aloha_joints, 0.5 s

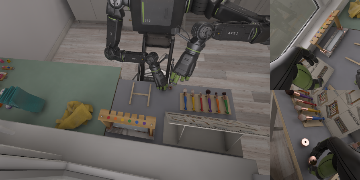R joints 24 14 -72 112 6 -74 37, 308 82 17, 0 0 -100, 75 67 0, 21, tips 15 27 124, 24 64 125, 6 63 125, -10 40 66, -21 39 59. L joints 88 57 -77 132 67 -76 54, 411 145 291, 0 0 -100, -92 39 0, 43, tips 15 -19 125, 24 -76 125, 6 -77 125, -10 -40 66, -21 -39 59. Torso joints 431. Base. Camera 819 71 871, -46 -17 -87, -20 98 -8
[1.536, 0.994, -1.340, 2.310, 1.177, -1.333, 0.938, 0.44, 0.015, -0.019, 0.125, 0.024, -0.076, 0.125, 0.006, -0.077, 0.125, -0.010, -0.040, 0.066, -0.021, -0.039, 0.059, 0.412, 0.251, -1.262, 1.962, 0.100, -1.299, 0.641, 0.22, 0.015, 0.027, 0.124, 0.024, 0.064, 0.125, 0.006, 0.063, 0.125, -0.010, 0.040, 0.066, -0.021, 0.039, 0.059, 0.431, 0.000, 0.000, 0.000]

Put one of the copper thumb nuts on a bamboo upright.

[1.535, 0.995, -1.340, 2.314, 1.177, -1.334, 0.941, 0.39, 0.015, -0.020, 0.124, 0.024, -0.073, 0.125, 0.006, -0.073, 0.126, -0.010, -0.040, 0.066, -0.021, -0.039, 0.059, 0.419, 0.249, -1.255, 1.978, 0.110, -1.320, 0.638, 0.06, 0.016, 0.038, 0.122, 0.023, 0.058, 0.124, 0.006, 0.058, 0.123, -0.010, 0.040, 0.060, -0.020, 0.040, 0.055, 0.431, 0.000, 0.000, 0.000]
